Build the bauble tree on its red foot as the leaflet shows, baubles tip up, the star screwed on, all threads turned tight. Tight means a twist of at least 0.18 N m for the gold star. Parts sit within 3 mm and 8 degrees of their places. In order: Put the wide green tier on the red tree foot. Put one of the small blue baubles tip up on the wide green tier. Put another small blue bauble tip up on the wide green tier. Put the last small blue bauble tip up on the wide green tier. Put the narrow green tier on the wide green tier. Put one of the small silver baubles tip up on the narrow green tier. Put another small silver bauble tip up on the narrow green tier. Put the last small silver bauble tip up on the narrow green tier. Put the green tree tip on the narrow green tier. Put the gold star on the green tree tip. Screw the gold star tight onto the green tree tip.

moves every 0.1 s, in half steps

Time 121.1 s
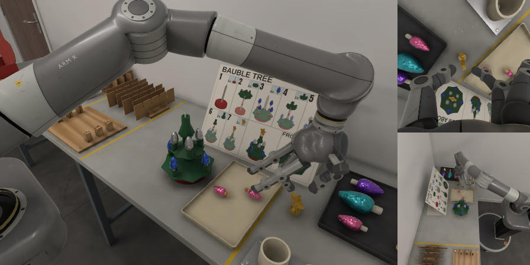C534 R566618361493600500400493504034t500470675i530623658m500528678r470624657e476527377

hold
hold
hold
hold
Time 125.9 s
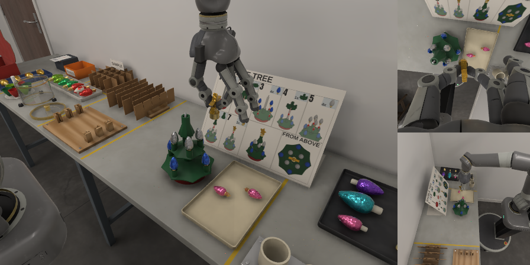C534 R511573394503600502587498451006t500484675i530596676m500514677r470595676e427472350

R443472534497424499500
R443476534497424499500
R445482533496424497500
R449492532496424497500
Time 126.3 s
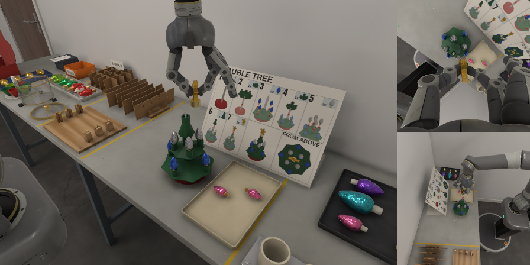C534 R498568402505600502600495508006t500484675i530596676m500514677r470595676e422469342

R454504529497430499500
R469522519497446499500
R485532510499466498500
R495522503500484500500
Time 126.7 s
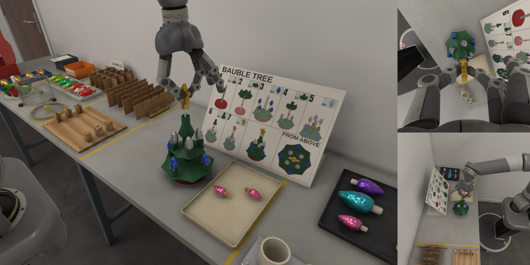C534 R492573405506600502590494543006t500484675i530595676m500514677r470595676e421468341

R499508498
hold
hold
R499504498502494499500
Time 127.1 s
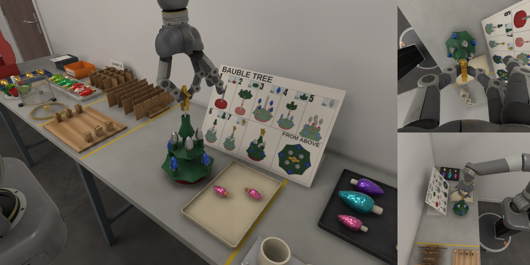C534 R492573405505600502590494544006t500484675i530595676m500514677r470595676e421469341

R498510496504488498500
R498516496
R499518498502498499500
R500516500
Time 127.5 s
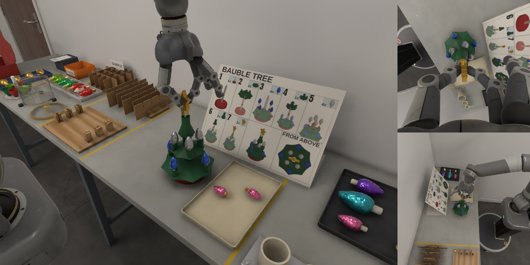C534 R492577405506600504587492548006t500484675i530595676m500514677r470595676e421468340

R500510500500502500500
R500506500500522500500
R499502503500546500500e491502513
R499502503500568500500
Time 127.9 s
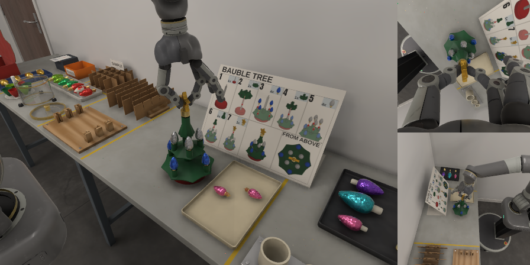C534 R492578405507600503596493526006t500484675i530595676m500514677r470595676e420469342

R499502503500584500500
R499500503500594500500
R500502504500600500500
R500502504500602500500
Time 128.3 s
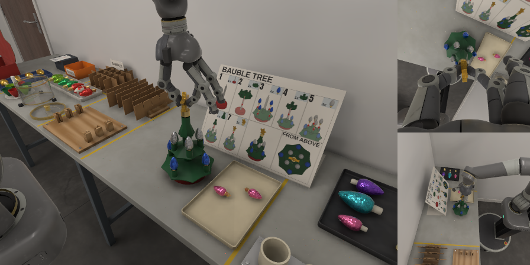C534 R492578405507600497589493455006t500485675i530595676m500514677r470595676e419470346

R500500504500604500500
R502500504500606500500
R502502504500606500500e488514539
R502502504499606498500
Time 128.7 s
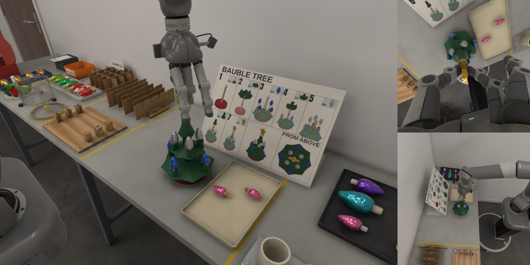C534 R492578405503600494539493408006t500485675i530595676m500514677r470595676e417472353

R502500504499606498500
R504500503500592500500
R503500501500570500500
R501500502500542500500
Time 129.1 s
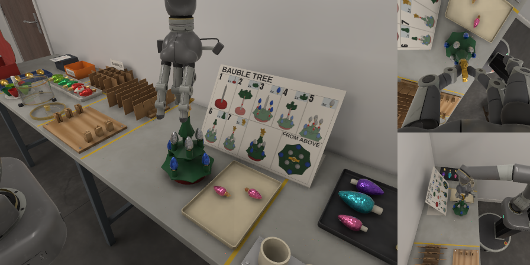C534 R492578405499600493468492406006t500485675i530595676m500515677r470595676e415475360

R501500502500516500500
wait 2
R501502502t500508496m500485494
Rt500502499m500496499
Rt500499500m500501500
R500500500502500499500t500498500m500502500
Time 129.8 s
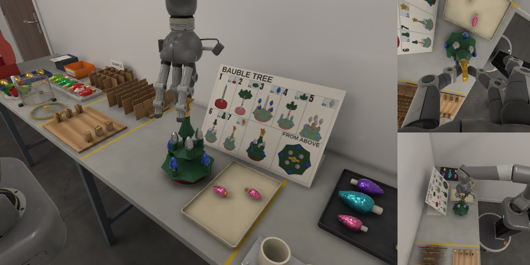C534 R492578406498600493465493407010t500484675i530595676m500517678r470595676e415476361

R498498496512500497500t500496500m500502500
R499498494523498493500t500494500i500502499m500503500r500502499
R506498490529492491500t500486501i500515492m500513500r500515492
R516500483529486491500t500480501i500517491m500519500r500517491
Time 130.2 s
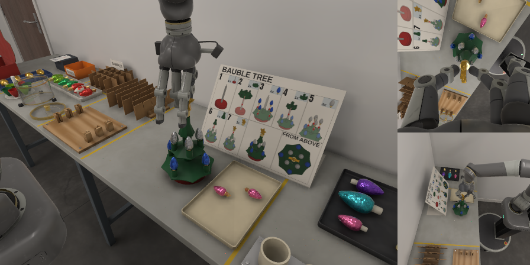C534 R493578404504599510468511406027t500475676i530604672m500525678r470603672e414471350

R526502472530478492500i500516490r500516490
R530504457530472492500t500489500i500514489r500515489
R519504447530468494500i500512490r500513490
R502504448527468496500i500509493
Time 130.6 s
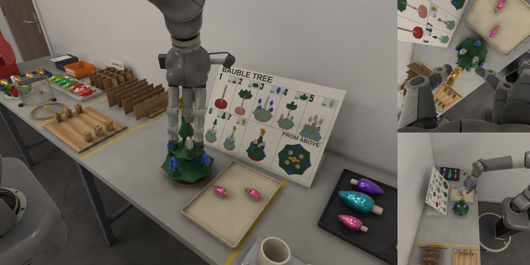C534 R498578397504595530487531406053t500461676i530620661m500537678r470620661e418467334

R484504457517468498500t500499500
R473502467506468499500
R465502483500468500500r500501499
R461504501498468501500
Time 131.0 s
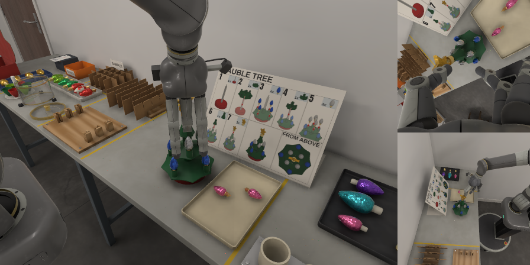C534 R492579390495592538513538408054t500461676i530624657m500538678r470624657e418465326

R469504524498468501500
R484502536498468501500t500499500
R501502544498468501500
R515502548501468502500t500498500
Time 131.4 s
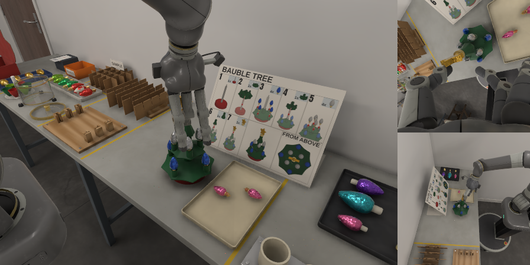C534 R489579396488593535533537413053t500462676i530624657m500538678r470624657e420467335

R533502544501468502500
R546502535500468500500t500498500
R554500520500470500500t500498500
R555500504500470500500
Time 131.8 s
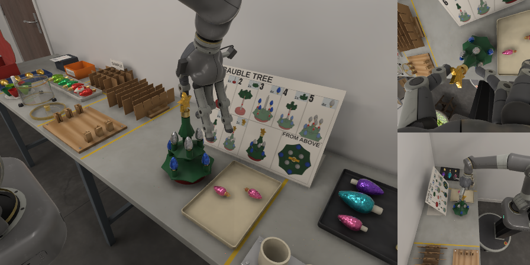C534 R499580404478593530555537425055t500459676i530624657m500538678r470624657e429473352

R551500486500470500500
R541500474501470502500
R525500465503470501500t500502500
R509500463502468499500
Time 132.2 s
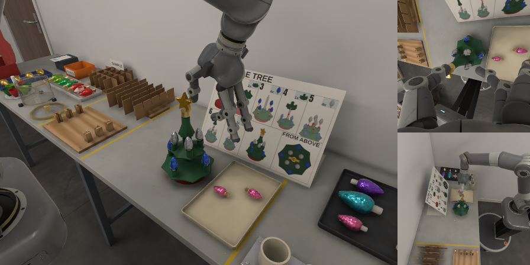C534 R507580398471593524571538441056t500458676i530624657m500538678r470624657e438478356

R489500468500468500500t500503500
R475500476500468500500
R465500492500468500500
R459500507498468501500
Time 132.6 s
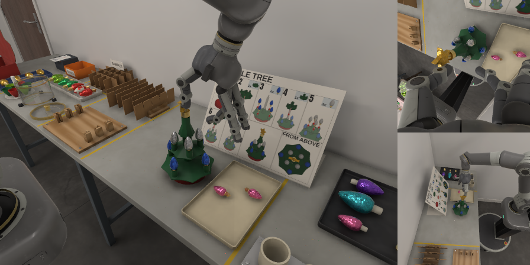C534 R501580394466593517584538460052t500462676i530624657m500538678r470624657e438477354

R459500526498468501500
R467500543500470500500e492508524
R484500554500470500500t500498500e501518535
R497502559500468500500
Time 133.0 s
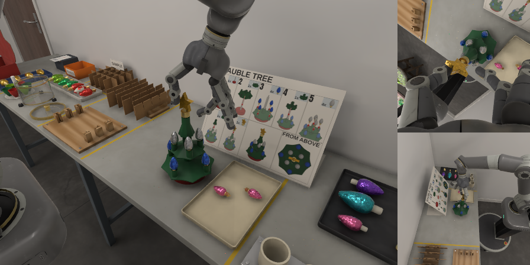C534 R495580402464593509590537478052t500462676i530624657m500538678r470624657e437479358

R515502555500468500500t500498500
R530500548500470500500t500498500
R541500534500470500500
R546502518500470500500
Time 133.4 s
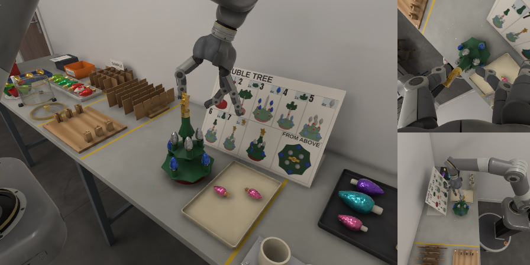C534 R501580412463593500593537501056t500459676i530624657m500538678r470624657e444486366

R544500499500470500500t500501500
R537500484500470500500
R522500472500468500500t500502500
R506500466500468500500t500503500
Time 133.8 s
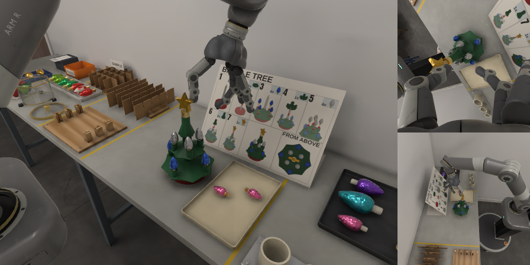C534 R509580409464593489589538526055t500460676i530624657m500538678r470624657e451491368

R486500467500468500500
R469500473500468500500
R455500486500468500500
R449498500500468500500
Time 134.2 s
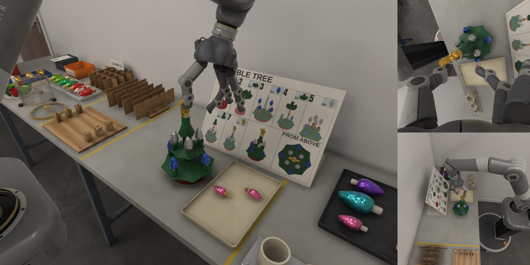C534 R503580403467593482581537544052t500462676i530624657m500538678r470624657e446487365

R449500518500468500500t500498500
R454500533498470501500
R465500546497470499500t500497500
R477500553500468500500t500498501
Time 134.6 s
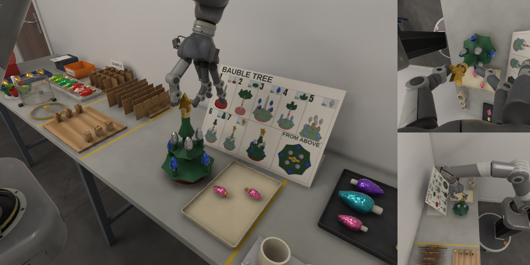C534 R493580411473593474566537565055t500460676i530624657m500538678r470624657e441485366

R495500554500468500500
R513502549500470500500
R526502536500470500500
R534500519500470500500
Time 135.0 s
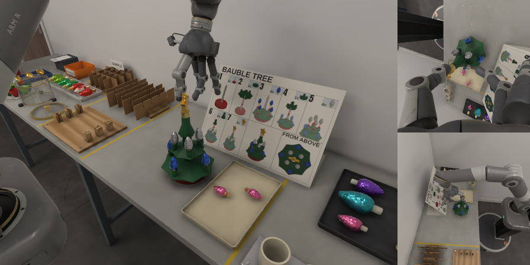C534 R496580420480593468549538579057t500458677i530624657m500538678r470624657e443491373

R536500500500468500500t500503499
R533500486500468500500
R521500470500468500500t500502499
R505500460500470500500
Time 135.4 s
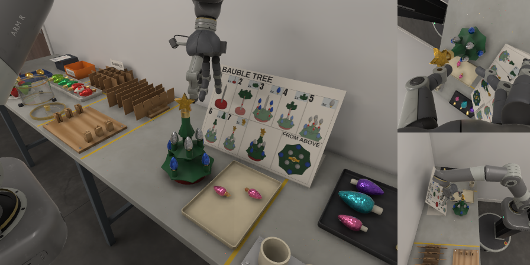C534 R502580416488593464528538588053t500462675i530624657m500538678r470624657e444491373

R488500457502472499500
R474500459500476500500
R463498469499486498500
R456498483t500498500
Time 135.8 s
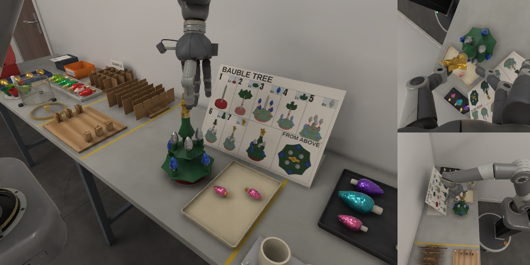C534 R496580409494593463515537592052t500462675i530624657m500538678r470624657e439484366

R453500500500500500500t500497501
R455500513
R468500520
R480500519
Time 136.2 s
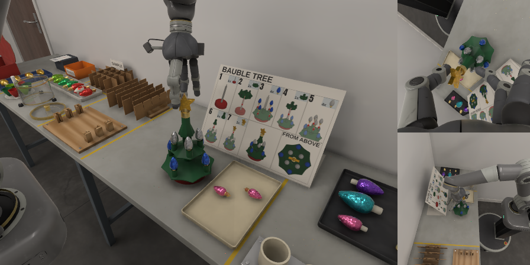C534 R488580411494593463515537592056t500459676i530624657m500538678r470624657e434481364

R491500504
R496500491
R499500489
Rt500501499
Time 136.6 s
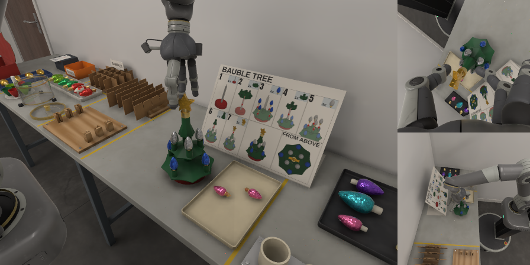C534 R487580410494593463515537592056t500459676i530624657m500538678r470624657e434481363

hold
Rt500501500
R501498497502500499500t500504500m500496500
R505496493513500498500t500505500
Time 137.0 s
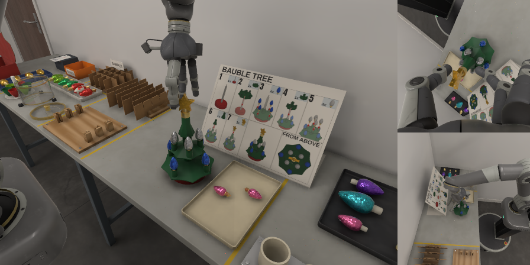C534 R487580410494593465515536592051t500461676i530624657m500536678r470624657e434480363

R508494489523500498500t500505500m500495500
R511492486529498495500t500505500m500496500
R511494486529498495500t500505500m500496500
R511494486529500495500t500505500m500496500
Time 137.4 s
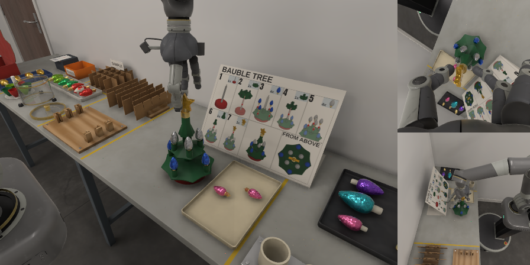C534 R490579408498599485515515598040t500467676i530624657m500531678r470624657e431474352

R513494485529500495500t500505500m500496500
R513494485529498495500t500505500m500496500
R509494487527498496500t500505500m500496500
R505496493516500497500t500505500m500496500
